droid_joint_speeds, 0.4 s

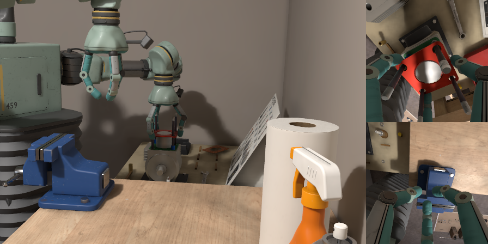R joints 123 18 -99 86 -98 116 -68, 481 -57 349, 0 0 -100, 11 -99 0, 22, tips 0 -19 146, 16 10 147, -16 10 146. L joints 82 68 -69 131 -130 128 46, 358 322 174, 0 0 -100, 87 49 0, 93, tips 0 53 147, 49 -27 147, -47 -26 147. Torso joints 296. Base. Camera 1175 -776 494, -55 81 -21, 83 56 3

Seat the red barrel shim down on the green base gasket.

[0.00, 0.00, 0.00, 0.00, 0.00, 0.00, 0.00, 0.84, 0.000, 0.000, 0.000, 0.000, 0.000, 0.000, 0.000, 0.000, 0.000, -0.19, 0.01, -0.03, 0.02, -0.07, -0.19, 0.09, 0.45, 0.000, 0.000, 0.000, 0.000, 0.000, 0.000, 0.005, 0.001, 0.000, 0.000, 0.000, 0.000, 0.002]
